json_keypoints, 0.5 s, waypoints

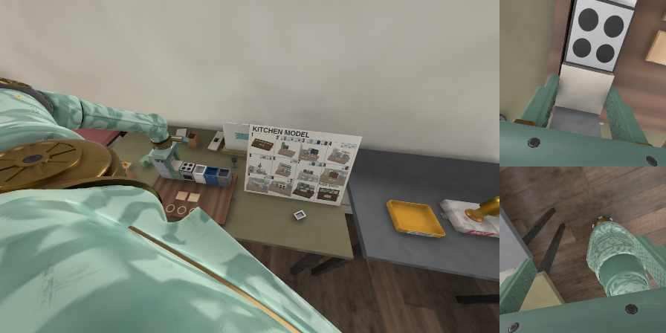R 310 -425 303, 0 0 -100, -93 -36 0, 110. L 246 606 109, 1 1 -100, -87 -50 -1, 51. Base. Head 39 50. Camera 88 49 667, 49 40 -77, 63 -77 0
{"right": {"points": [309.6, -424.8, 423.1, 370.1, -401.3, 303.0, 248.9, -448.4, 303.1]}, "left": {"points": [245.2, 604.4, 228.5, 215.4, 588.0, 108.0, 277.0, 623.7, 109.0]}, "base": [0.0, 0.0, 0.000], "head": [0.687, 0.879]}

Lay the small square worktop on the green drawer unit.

{"right": {"points": [309.5, -425.0, 423.0, 370.1, -401.5, 303.0, 248.9, -448.5, 303.0]}, "left": {"points": [245.1, 603.8, 225.5, 208.9, 583.7, 104.9, 283.4, 627.0, 106.1]}, "base": [0.1, 0.0, 0.000]}
